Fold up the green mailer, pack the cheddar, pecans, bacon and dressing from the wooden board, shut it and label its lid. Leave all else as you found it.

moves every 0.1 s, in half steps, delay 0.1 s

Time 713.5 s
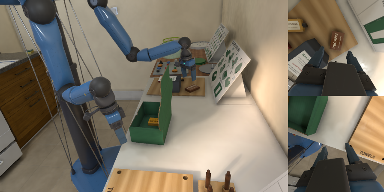C529 R463631405517598496538490408060e397598458 L557634543513599508552500415075e472588553

L517558510500506500500
L517570510
L513570507
L509558505
L506540503
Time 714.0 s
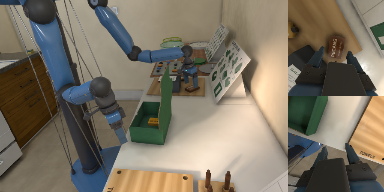C529 R463631405517598496538490408060e397598458 L561649545513599508550500413075e474587553

L502520502
hold
hold
L500500500500502500471
hold
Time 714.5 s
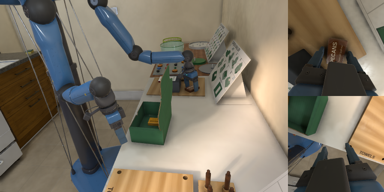C529 R463631405517598496538490408060e397598458 L562654545514599508550500413075e475586553

hold
hold
hold
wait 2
L498498500500500500490
hold
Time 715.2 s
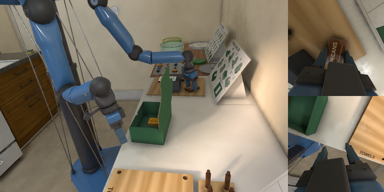C529 R463631405517598496538490408060e397598458 L562654545514599508549500413054e476586553

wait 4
L500500500
hold
hold
L500446500
L496396496
L476390485500504500500
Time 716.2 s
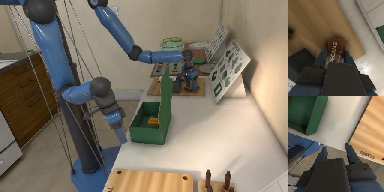C529 R463631405517598496538490408060e397598458 L562650545514599508549500413054e475587554

L450410469500510500500
L424444452500516502500
L405478438500518502500
L396496433500520500500
L394500433500522500500
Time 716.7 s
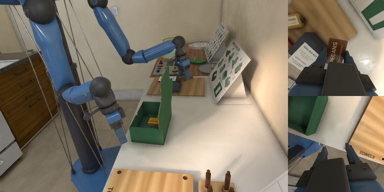C529 R463631405517598496538490408060e397598458 L546630535515599506540500408054e463592552

L396500435500522502500
L398500433500522502500
L405502422500522502500
L416502411498522502500
L434502399498522502500
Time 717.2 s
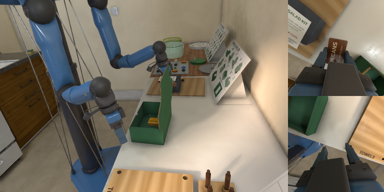C529 R463631405517598496538490408060e397598458 L519630516516599504520500402054e444597553

L453502387498522500500
L462502379498522500500
L466502379500522502500
L467500381500522502500
L467500381498522500500
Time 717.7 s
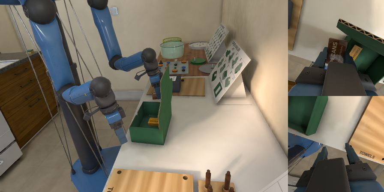C529 R463631405517598496538490408060e397598458 L506631489516599501502500400054e446595543

L466500379498522500500
L466500379498520500500
L466500379498520500500
L467500387498520500500
L478500430498514500500
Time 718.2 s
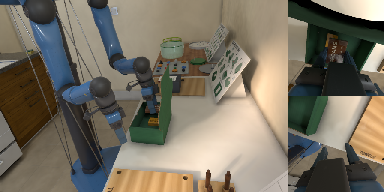C529 R463631405517598496538490408060e397598458 L498632456516599498482501402054e451588524

L491498477
hold
hold
hold
hold
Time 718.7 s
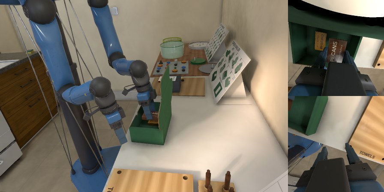C529 R463631405517598496538490408060e397598458 L494632444515599496475500403054e451585518

L500536498
L500572498
L500586500
L500580502
L500566502
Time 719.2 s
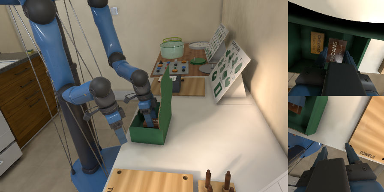C529 R463631405517598496538490408060e397598458 L494645444515599496475500403054e451585518

L500546500
L500526500
L498514500500500500512
L496514502
hold
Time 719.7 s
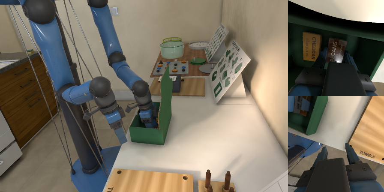C529 R463630405517598496538489408060e397598458 L494655444517599496475500403054e452584517

hold
hold
hold
hold
hold
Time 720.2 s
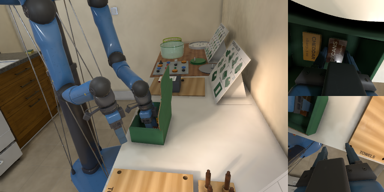C529 R463631405517598496538490408060e397598458 L494656444516599496475500403064e452584518

hold
hold
hold
hold
hold
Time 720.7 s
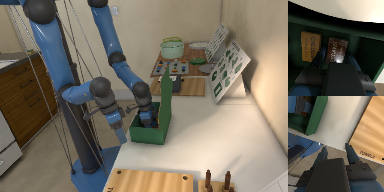C529 R463631405517598496538490408060e397598458 L494656444515599496475500403066e452584517

hold
hold
L500444498
L502392502500500500503
L509386525500494500500
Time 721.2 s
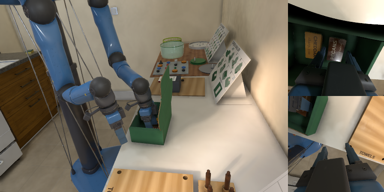C529 R463631405517598496538490408060e397598458 L494648443515599496475500403066e451585518

L514408555500486500500
L526444588500478500500
L533480613502472500500
L532496625502470502500
L524500628502468502500
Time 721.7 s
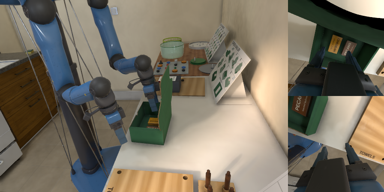C529 R463631405517598496538490408060e397598458 L500632465516599498492499400069e450590530

L513500631502468500500
L503500631502468500500
L495500631502466500500
L488502630502466500500
L490502630502466500500
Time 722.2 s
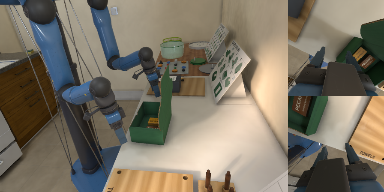C529 R463631405517598496538490408060e397598458 L502631500515599503523499403069e441597551

L501502631502466500500
L524502624502466500500
L548502619502466500500
L554504619502466500500
L550504619502466500500
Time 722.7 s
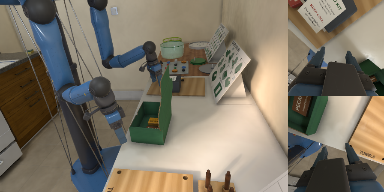C529 R463631405517598496538490408060e397598458 L506632531513599507549499413069e430598561

L540504624502466498500
L530504627502468498500
L516502629502468500500
L507502630502468500500
L497504631504468500500
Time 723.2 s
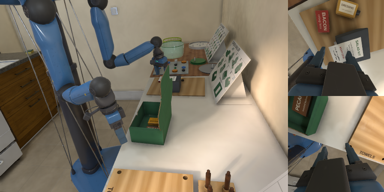C529 R463631405517598496538490408060e397598458 L516633568510599510575499434069e433598561

L492504622504472500500
L495500577502482500500
L497500528
L498500504
hold
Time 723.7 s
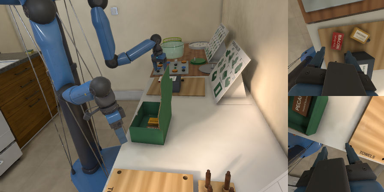C529 R463631405517598496538490408060e397598458 L514634589508599513585500448069e435598562

hold
hold
L509530507500498500500
L515560512500496500500
L513572513500496500500
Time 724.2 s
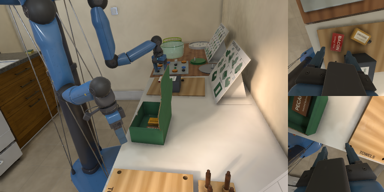C529 R463631405517598496538490408060e397598458 L515636589508599513586500448069e435598562

L509570511
L507556509
L503540506
L500522502
hold
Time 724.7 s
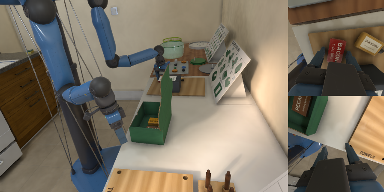C529 R463631405517598496538490408060e397598458 L518654592508599513586500450069e436598562

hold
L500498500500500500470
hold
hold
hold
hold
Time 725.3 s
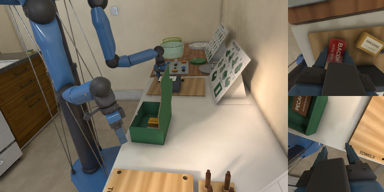C529 R463631405517598496538490408060e397598458 L518654592508599513586500450049e436598562

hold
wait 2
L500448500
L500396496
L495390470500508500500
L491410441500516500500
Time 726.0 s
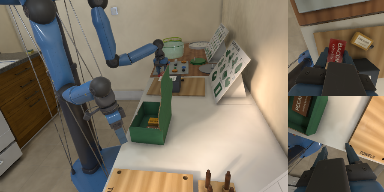C529 R463631405517598496538490408060e397598458 L518640591509599513586499449049e437598562

L488448411500526502500
L483480387500534502500
L482498377498536500500
L482502375498536500500
L480502375498536500500
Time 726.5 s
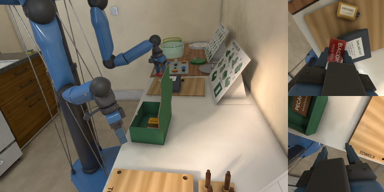C529 R463631405517598496538490408060e397598458 L514631563512599511569500427048e432598561

L480500375498536500500
L480500377498536500500
L482502377498536500500
L482502375498536500500
L480502373498536502500
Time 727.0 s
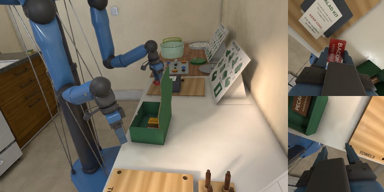C529 R463631405517598496538490408060e397598458 L509631530515599507540500409048e432598561

L480500375498536502500
L480500375498536500500
L480500375498536500500
L480500375498536500500
L480500375498536500500
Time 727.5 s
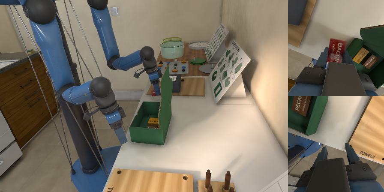C529 R463631405517598496538490408060e397598458 L504631496516599502508501400048e441597551

L480502375498536500500
L480500375498538500500
L481500383498534502500
L488500427498520502500
L495498474498508500500
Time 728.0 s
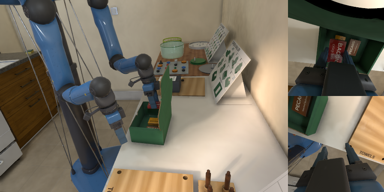C529 R463631405517598496538490408060e397598458 L499632464515599497476500403048e449592533

hold
hold
L500530500
L500562496
L500572496
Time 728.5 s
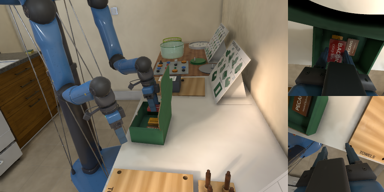C529 R463631405517598496538490408060e397598458 L499636463515599496475500403048e449591532

L500566498
L500550500
L498532500
L498518500
L500510500500500500511
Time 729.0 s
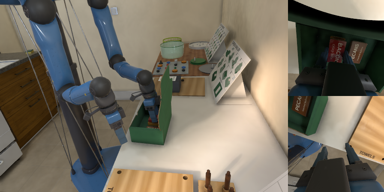C529 R463631405517598496538490408060e397598458 L499651462515599496475500403048e448592533

hold
L500502500
hold
hold
hold
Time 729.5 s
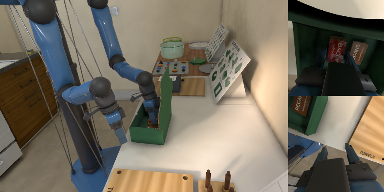C529 R463631405517598496538490408060e397598458 L499652462515599496475500403059e448592533

hold
hold
L502446498
L504394502500502500509
L512388521500504500500
L521410548500504500500
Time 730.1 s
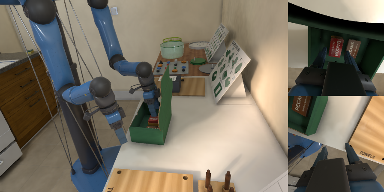C529 R463631405517598496538490408060e397598458 L499637463515599495474499404059e449592532

L535448581500508500500
L544482606502512500500
L543498618502514500500
L538500621502514500500
L526500622502514500500
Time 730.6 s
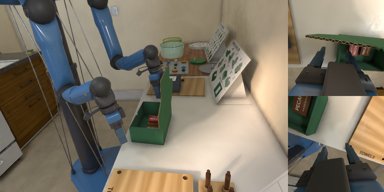C529 R463631405517598496538490408060e397598458 L510628488515599494464499407068e448595543

L520500623500514500500
L531500619500514500500
L545500614502514500500
L558500608502514500500
L568502605502514500500
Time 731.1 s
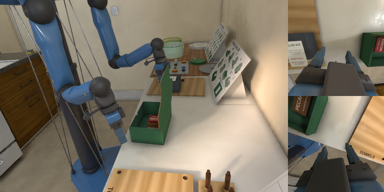C529 R463631405517598496538490408060e397598458 L519628520514599491452499412068e442597555

L566502607502514500500
L561500610502514500500
L549498615502514500500
L542498620502514498500
L534498621502514498500
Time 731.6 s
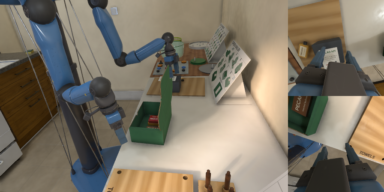C529 R463631405517598496538490408060e397598458 L535628550512599490440499420068e451596559

L526500624502514500500
L518500625502512500500
L510504624502512500500
L503522612502512500500
L499538595502510500500
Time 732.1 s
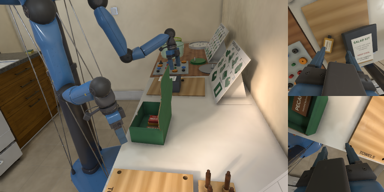C529 R463631405517598496538490408060e397598458 L540629583511599488431499428068e459593568

L498530557
L500510520
hold
hold
hold
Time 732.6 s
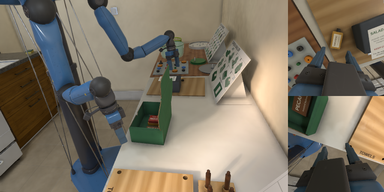C529 R463631405517598496538490408060e397598458 L540634593511599489428500430068e461592572

hold
L509530493
L517560486500502500500
L517572486
L513570489
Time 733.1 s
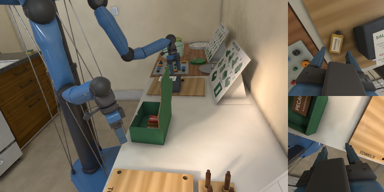C529 R463631405517598496538490408060e397598458 L542642592510599489428500431068e461592571

L507558491
L504542496
L502520498
L500506500
hold
